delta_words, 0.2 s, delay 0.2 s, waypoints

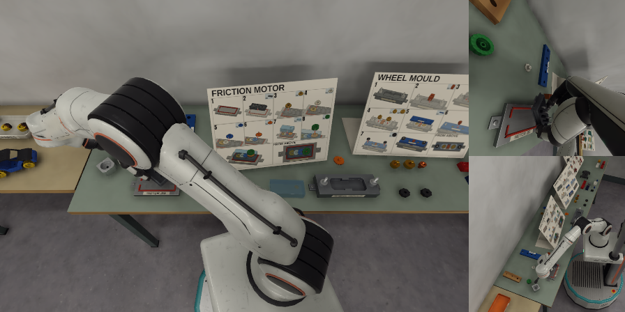R -268 665 388, 47 78 -41, 58 7 81, 26, tips 21 34 176, 21 98 178, 9 64 89, -14 61 79, -31 59 72. Camera 1523, 0 83 55, 100 0 0

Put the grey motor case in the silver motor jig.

R left 2 down 8 near 4 ccw 17 tipright 5 close 15t501510498i501490498m500500500r500500500l501499501
